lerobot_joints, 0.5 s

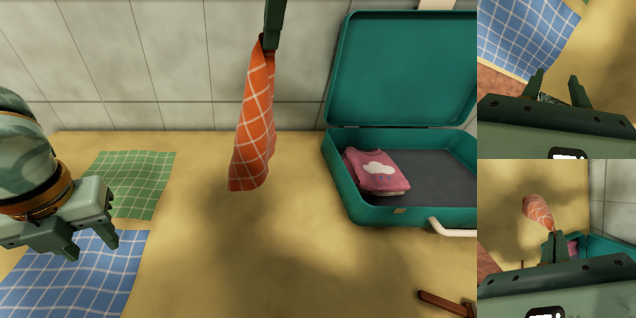R joints 155 13 -107 81 -92 105 -61, 524 -43 1193, 34 0 -94, 94 0 34, 2. L joints 142 58 -119 141 -102 94 -113, 354 225 944, 0 0 -100, 33 -94 0, 46. Torso joints 222. Base. Head 0 42. Camera 202 0 1261, 74 0 -67, 0 -100 0
{"right_j1.pos": 154.9, "right_j2.pos": 13.0, "right_j3.pos": -107.4, "right_j4.pos": 80.5, "right_j5.pos": -91.6, "right_j6.pos": 105.1, "right_j7.pos": -61.5, "right_grip.pos": 2, "left_j1.pos": 141.6, "left_j2.pos": 58.3, "left_j3.pos": -118.7, "left_j4.pos": 141.1, "left_j5.pos": -102.3, "left_j6.pos": 93.7, "left_j7.pos": -112.7, "left_grip.pos": 42, "t1.pos": 221.6, "forward.pos": 0.0, "left.pos": 0.0, "turn_left.pos": 0.0, "pan.pos": 0.1, "tilt.pos": 42.0}

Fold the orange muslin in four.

{"right_j1.pos": 154.9, "right_j2.pos": 13.0, "right_j3.pos": -107.4, "right_j4.pos": 80.5, "right_j5.pos": -91.6, "right_j6.pos": 105.2, "right_j7.pos": -61.5, "right_grip.pos": 2, "left_j1.pos": 141.6, "left_j2.pos": 58.3, "left_j3.pos": -118.7, "left_j4.pos": 141.1, "left_j5.pos": -102.4, "left_j6.pos": 93.7, "left_j7.pos": -112.7, "left_grip.pos": 42, "t1.pos": 221.6, "forward.pos": 0.0, "left.pos": 0.0, "turn_left.pos": 0.0, "pan.pos": 0.1, "tilt.pos": 42.1}
